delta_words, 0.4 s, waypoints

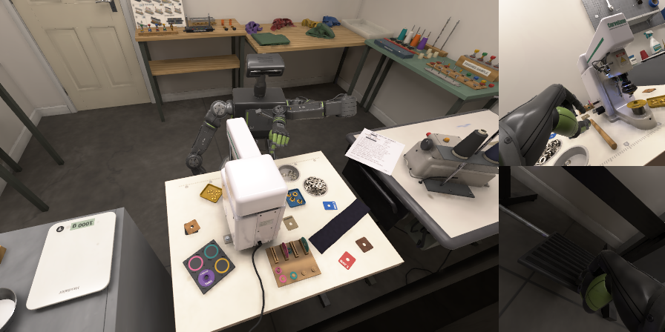R -59 1327 655, 11 99 -9, 27 -11 -96, 0, tips 21 44 80, 18 48 125, 6 44 74, -10 40 66, -22 39 60. L 119 648 687, -23 64 -73, -10 73 68, 4, tips 15 -33 125, 16 -61 125, 6 -43 74, -10 -40 66, -22 -39 60. Base. Camera 1515, 3 73 68, 100 -4 0

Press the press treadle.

R down 7t500500500i500501500m500500501r500500500l500500500 L right 0 close 1t500500500i500501500m500500500r500501499l500500500 B500500500
